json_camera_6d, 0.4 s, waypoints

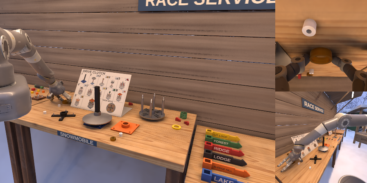R -562 68 1414, 18 67 72, -91 -17 38, 49, tips 0 -38 176, 30 118 163, 0 34 178, -30 118 163. Base. Camera 496, 5 -96 -27
{"arm": {"position": [-0.562, 0.068, 1.414], "rotation": [-0.379, 0.725, -0.575, -0.907, -0.170, 0.385], "gripper": 0.049, "thumb": [0.000, -0.038, 0.176], "index": [0.030, 0.118, 0.163], "middle": [0.000, 0.034, 0.178], "ring": [-0.030, 0.118, 0.163]}, "base": [0.000, 0.000, 0.000]}

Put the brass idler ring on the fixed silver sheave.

{"arm": {"position": [-0.566, 0.062, 1.405], "rotation": [-0.381, 0.724, -0.575, -0.907, -0.173, 0.384], "gripper": 0.033, "thumb": [0.000, -0.029, 0.174], "index": [0.030, 0.111, 0.168], "middle": [0.000, 0.022, 0.175], "ring": [-0.030, 0.111, 0.169]}, "base": [0.000, 0.000, 0.000]}
